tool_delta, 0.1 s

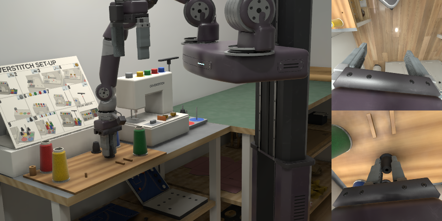R -221 503 1547, 0 100 0, -61 0 -79, 26. L -89 105 1089, 0 100 0, 63 0 -78, 94. Base. Camera 537, -1 23 97, 100 3 0

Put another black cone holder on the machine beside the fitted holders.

R501484477500500500475 L500500500 B500500500
